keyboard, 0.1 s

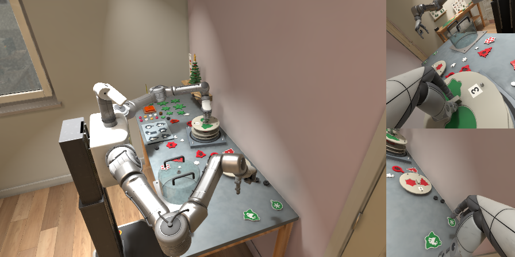R 203 813 817, 0 100 0, 71 0 70, 52, tips 11 4 134, 17 98 136, 7 47 80, -11 43 71. L 61 894 1566, 1 100 -1, -16 1 99, 0, tips 17 -40 133, 18 -62 136, 7 -49 68, -11 -47 60. Base. Camera 1845, -2 52 85, 100 3 0

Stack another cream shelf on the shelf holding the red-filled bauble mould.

R> x1
